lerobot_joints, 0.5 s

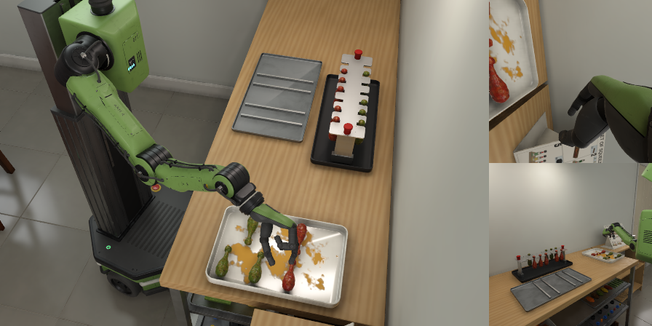R joints 51 14 67 -57 -52, 774 -355 181, 41 -67 -62, 87 49 5, 17, tips 15 24 125, 15 70 125, 7 43 73, -10 40 66. Torso joints 699. Base. Camera 981 -936 1200, -31 59 -74, 89 45 -1
{"j1.pos": 51.4, "j2.pos": 13.9, "j3.pos": 66.6, "j4.pos": -57.2, "j5.pos": -52.4, "grip.pos": 18, "thumb_x.pos": 15.2, "thumb_y.pos": 24.0, "thumb_z.pos": 124.6, "index_x.pos": 15.2, "index_y.pos": 69.5, "index_z.pos": 125.5, "middle_x.pos": 6.7, "middle_y.pos": 42.8, "middle_z.pos": 73.5, "ring_x.pos": -10.1, "ring_y.pos": 40.1, "ring_z.pos": 66.1, "t1.pos": 699.2, "forward.pos": 0.0, "left.pos": 0.0, "turn_left.pos": 0.0}

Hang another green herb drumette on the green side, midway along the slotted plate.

{"j1.pos": 44.0, "j2.pos": 11.0, "j3.pos": 77.1, "j4.pos": -75.0, "j5.pos": -29.7, "grip.pos": 18, "thumb_x.pos": 15.1, "thumb_y.pos": 24.4, "thumb_z.pos": 124.6, "index_x.pos": 15.1, "index_y.pos": 69.0, "index_z.pos": 125.5, "middle_x.pos": 6.6, "middle_y.pos": 42.9, "middle_z.pos": 73.7, "ring_x.pos": -10.1, "ring_y.pos": 40.1, "ring_z.pos": 66.2, "t1.pos": 699.2, "forward.pos": 0.0, "left.pos": 0.0, "turn_left.pos": 0.0}
